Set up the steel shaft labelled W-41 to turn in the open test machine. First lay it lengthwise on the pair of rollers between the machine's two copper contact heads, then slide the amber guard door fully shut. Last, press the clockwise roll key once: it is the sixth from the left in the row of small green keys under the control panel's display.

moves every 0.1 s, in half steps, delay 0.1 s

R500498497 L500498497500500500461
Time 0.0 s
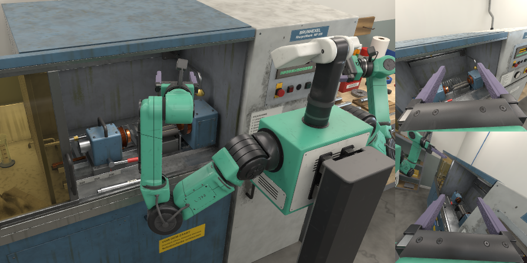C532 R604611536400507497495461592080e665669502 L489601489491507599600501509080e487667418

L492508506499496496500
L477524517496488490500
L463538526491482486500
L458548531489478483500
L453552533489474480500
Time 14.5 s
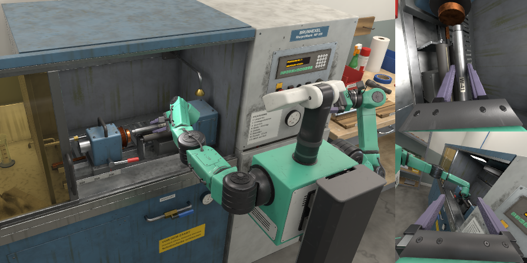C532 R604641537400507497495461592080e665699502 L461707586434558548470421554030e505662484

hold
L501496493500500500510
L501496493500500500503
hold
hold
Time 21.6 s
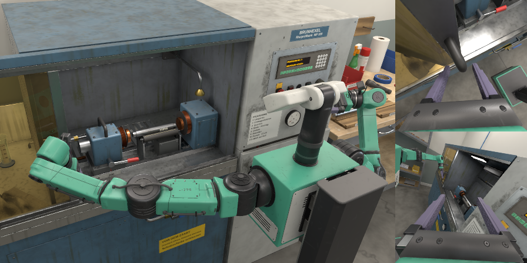C532 R604641536400507497495461592080e665699502 L405698481495587550599500511056e474659422

L510496504500498500460
L508496500500498500460
L508496500500500500484
L523498511
L545498525
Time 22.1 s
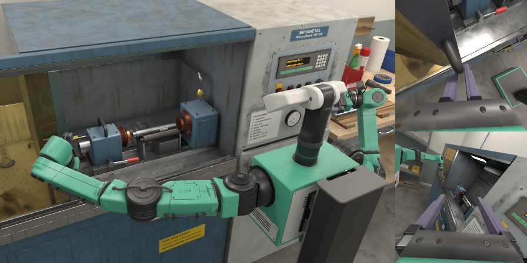C532 R604641536400507497495461592080e665699502 L407698482494587550599500513014e474659419

L572498538
L591498548
L602498556
L605498556499502501500
L603498555
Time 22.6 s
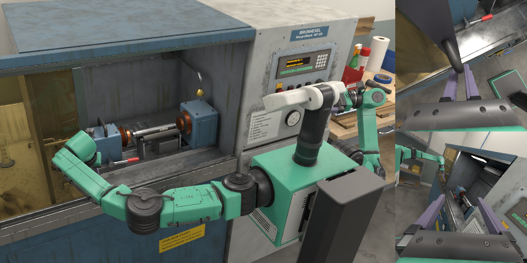C532 R604641536400507497495461592080e665699502 L427698493493586550599500513014e477659408

L601498555
L601498555
L602498556
L603500558
L603500558
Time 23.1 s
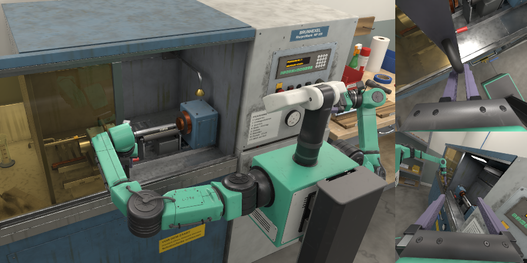C532 R604641536400507497495461592080e665699502 L453698507493586550599500514014e476659410

L602500556
L602500556
Re500500500 L601500555e489498559
L601500555e490496566
L601500555e494496579
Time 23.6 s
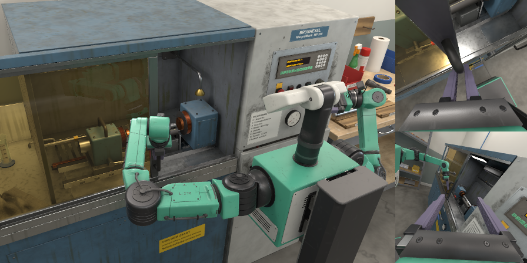C532 R604641536400507497495461592080e665699502 L479698521493586550599500513014e474659424

L602500556e499498583
L602500556e506496590
L602502556e513494595
L602502556
L599502556
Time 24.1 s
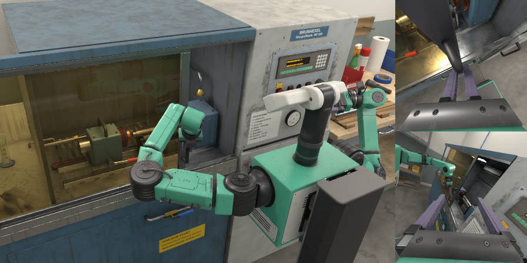C532 R604641536400507497495461592080e665699502 L505698536493586550599500513014e476658447

L599502556
L599502556
L599502556
L599502556
L593502554
